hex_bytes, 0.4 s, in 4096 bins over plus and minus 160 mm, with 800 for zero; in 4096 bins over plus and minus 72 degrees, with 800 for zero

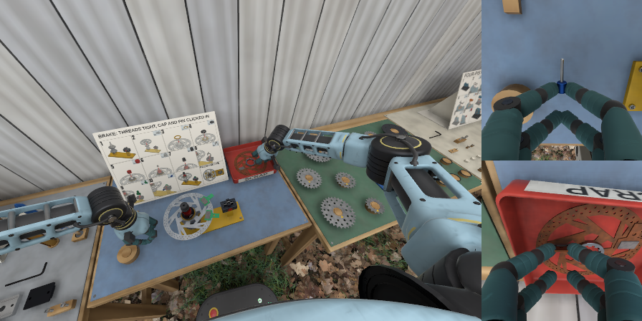R 96 590 526, -17 91 39, -92 0 -40, 11, tips 19 -14 131, 19 13 130, -19 14 131, -19 -14 131. L -311 588 181, 0 100 0, 95 0 32, 5, tips 19 10 132, 19 -11 131, -19 -5 130, -19 5 130. Base. Camera 1402, 0 76 66, 100 0 0

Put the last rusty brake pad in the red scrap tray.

8A7803876800800800FFF8008008008007FE80E800800800800800800800800800800800800FFF800800800800800800800800800800800800800800800
